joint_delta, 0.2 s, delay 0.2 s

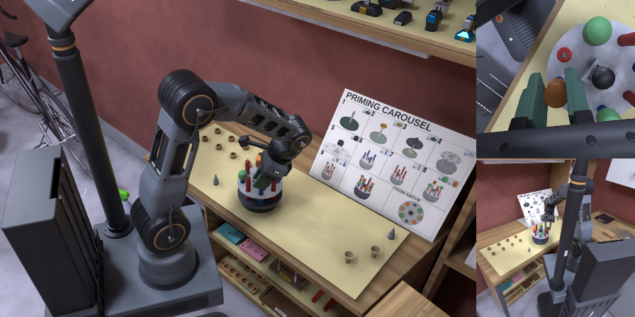R joints -16 13 118 15 73 26, 348 129 134, -43 13 -89, 29 96 0, 23. Torso joints 531. Base. Camera 79 -675 922, 19 74 -64, 97 -26 -2

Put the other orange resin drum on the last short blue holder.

R500509505501486496487
